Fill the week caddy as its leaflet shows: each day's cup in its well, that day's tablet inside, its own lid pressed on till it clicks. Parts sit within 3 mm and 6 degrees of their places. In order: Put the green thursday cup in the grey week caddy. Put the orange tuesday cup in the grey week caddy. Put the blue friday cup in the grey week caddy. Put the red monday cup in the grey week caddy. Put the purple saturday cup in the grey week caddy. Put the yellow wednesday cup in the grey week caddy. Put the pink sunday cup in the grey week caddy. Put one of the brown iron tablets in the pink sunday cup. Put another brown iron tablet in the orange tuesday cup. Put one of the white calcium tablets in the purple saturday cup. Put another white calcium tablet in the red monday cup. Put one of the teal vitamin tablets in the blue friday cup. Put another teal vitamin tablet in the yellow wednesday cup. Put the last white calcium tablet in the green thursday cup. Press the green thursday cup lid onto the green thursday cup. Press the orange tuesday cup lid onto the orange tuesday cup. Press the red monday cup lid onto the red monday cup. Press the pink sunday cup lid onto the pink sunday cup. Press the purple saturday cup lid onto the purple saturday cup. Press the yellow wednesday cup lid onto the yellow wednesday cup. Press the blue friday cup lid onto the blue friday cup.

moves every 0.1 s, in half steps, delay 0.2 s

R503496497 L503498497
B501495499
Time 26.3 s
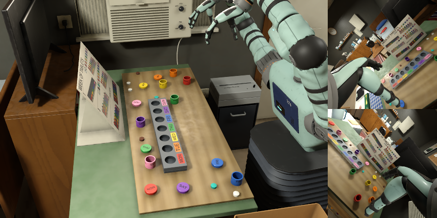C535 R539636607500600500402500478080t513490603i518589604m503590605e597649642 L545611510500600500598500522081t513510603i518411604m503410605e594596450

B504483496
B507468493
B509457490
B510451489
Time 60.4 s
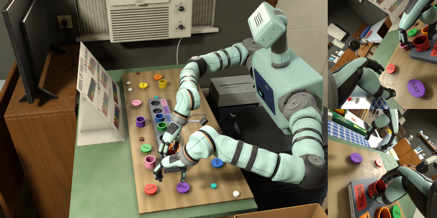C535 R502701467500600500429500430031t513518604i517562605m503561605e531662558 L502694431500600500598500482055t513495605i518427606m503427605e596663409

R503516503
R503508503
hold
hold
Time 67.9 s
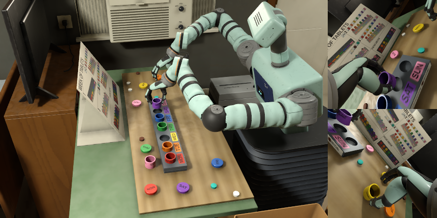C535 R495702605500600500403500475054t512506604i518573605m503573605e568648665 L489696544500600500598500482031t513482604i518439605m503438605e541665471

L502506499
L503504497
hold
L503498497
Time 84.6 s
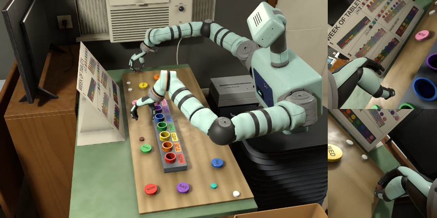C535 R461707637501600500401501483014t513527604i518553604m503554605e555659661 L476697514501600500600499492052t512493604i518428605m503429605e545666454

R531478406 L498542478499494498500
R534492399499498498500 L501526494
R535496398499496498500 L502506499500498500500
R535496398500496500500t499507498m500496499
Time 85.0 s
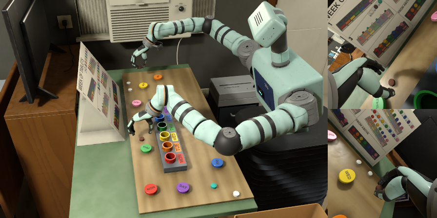C535 R466696621502600501402502481014t513527604i518553604m503554605e555655660 L474706503502600500600498499052t512493604i518428605m503429605e548672449

R535496398
R535496398498496501500
R534496397
R535496398499496498500
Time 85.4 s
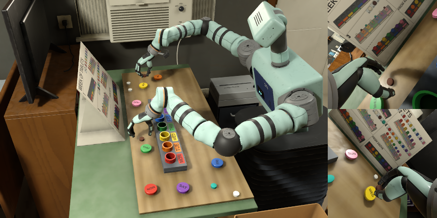C535 R474696599502600501402502479013t513527604i518553604m503554605e549656656 L474707503502600500600498500052t512493604i518428605m503429605e548672449

R535498398e451502450
R534498399
R533498402500496500500
R529504422
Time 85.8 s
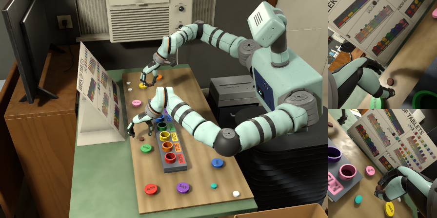C535 R482696574502600501403502477013t512527604i518553604m503554605e537657644 L474708503502600500600498500052t512493604i518428605m503429605e548672449

R521510444
R511510470
R505508491
R503504500
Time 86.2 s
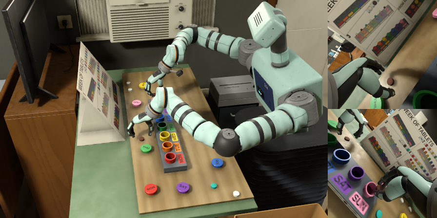C535 R487698559502600501403502475013t512527604i518553604m503554605e532658636 L474708503502600500600498500052t512493604i518428605m503429605e548672449

R503502500
R503500500
R503500500
hold
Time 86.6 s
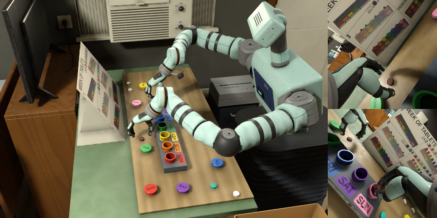C535 R487700558502600501403502475013t512527604i518553604m503554605e531659636 L474707503502600500600498499052t512493604i518428605m503429605e548672449

hold
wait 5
R501498502 L503498500
hold
hold
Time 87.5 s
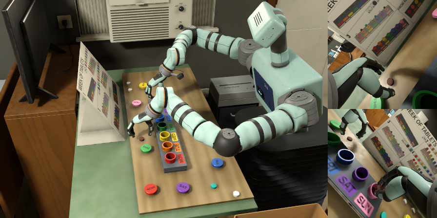C535 R487700558502600500403502475013t512527604i518553604m503554605e531659636 L474708503502600500600498500052t512493604i518428605m503429605e548672449

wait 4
R504502499
R506506498
hold
hold
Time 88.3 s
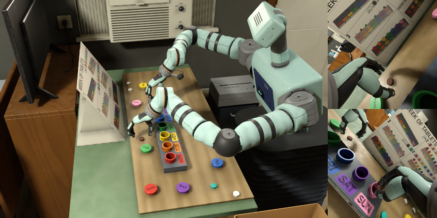C535 R487701558502600501403502475013t512527604i518553604m503554605e531660636 L474708503502600500600498500052t512493604i518428605m503429605e548672449

hold
R503498500500498500500t500504499i500498500m500498499
Rt501500500i500499500m500499500
R502496499t500499500i500501500m500501500
Rt500498500i500502500m500502500
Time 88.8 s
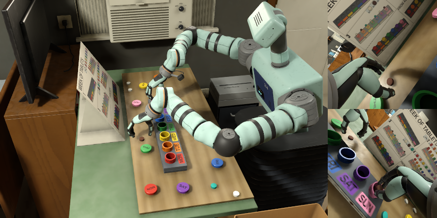C535 R487702558502600500403502474014t512527604i518553605m503554605e531660636 L474708503502600500600498500052t512493604i518428605m503429605e548672449

R502490499500502500500t500498500i500503500m500503500
R503484500t500497500i500503500m500503500
R503476500t500491500i500509500m500508500 L503496500
R503468500t500489500i500510500m500510500
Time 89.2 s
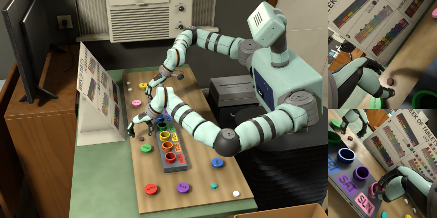C535 R487700558502600500403502475019t512524604i518556605m503557605e531659636 L474708503502600500600498500052t512493604i518428605m503429605e548672449

R503468500t500490500
R502474499m501504500
R502484499
Ri500501500
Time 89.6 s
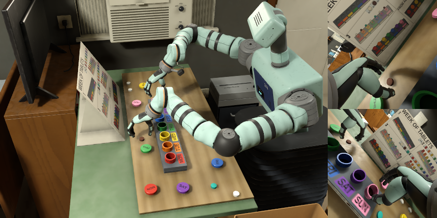C535 R487695558502600500403502475039t512514604i518565605m503566605e532657636 L474708503502600500600498500052t512493604i518428605m503429605e548672449

hold
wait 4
R489500496t500495500i500506500m500506500
R474504493500500503500t500489500i500511500m500511500
R464512491t500487500i500513500m500513500
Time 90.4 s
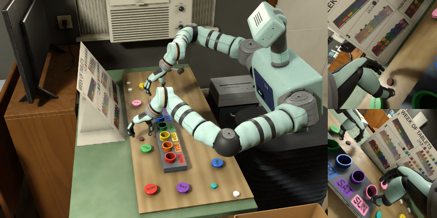C535 R487694558502600500403502475041t512512604i518566605m504566605e532656636 L474708503502600500600498500052t512493604i518428605m503429605e548672449

R464518491
R471518493500500503500i500505500
R482518494
R492518496
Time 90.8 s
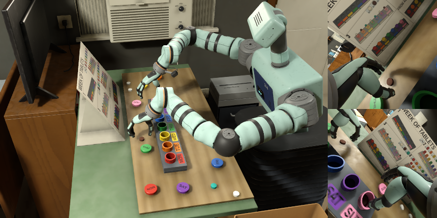C535 R479698556501600500403501475067t512500604i518580605m504579605e529660632 L474708503502600500600498500052t512493604i518428605m503429605e548672449

R499518498
R503522500
R503524500
R503518500
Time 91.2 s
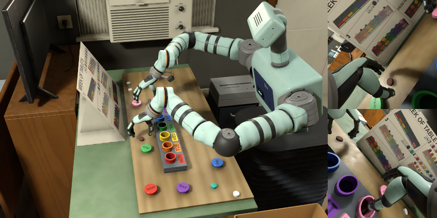C535 R477702556500600500403500475069t512498604i518581605m504580605e528662631 L474708503502600500600498500052t512493604i518428605m503429605e548672449

R503512500
R503506500
R500500500
R498500501
